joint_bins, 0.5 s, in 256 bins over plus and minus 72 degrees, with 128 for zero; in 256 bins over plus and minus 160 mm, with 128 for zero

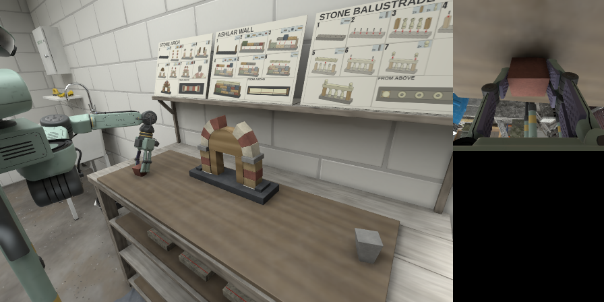R joints -77 103 94 97 -114 -106 152, 587 240 50, -41 -6 -91, 15 -99 0, 50. Torso joints 601. Base. Camera 125 -730 498, 70 61 -37, 64 -77 -7

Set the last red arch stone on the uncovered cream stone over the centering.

127 133 123 129 121 126 123 93 127 128 128 128
